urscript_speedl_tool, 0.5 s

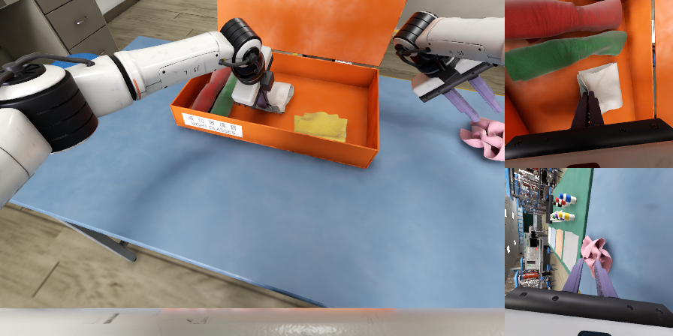R 529 364 414, 81 53 -24, -51 85 16, 28. L 30 437 533, 20 87 45, 35 -50 80, 3. Base. Head 0 55. Camera 460, 0 82 57, 100 0 0

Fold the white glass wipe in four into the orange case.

speedl(in_tool([0.000, 0.000, 0.000, 0.00, 0.00, 0.00]), a=5) # right
rq_move(200) # right
speedl(in_tool([0.000, 0.007, -0.014, 0.00, 0.00, 0.00]), a=5) # left
rq_move(245) # left
set_base([0.000, 0.000, 0.000])
set_head([0.00, 0.00])
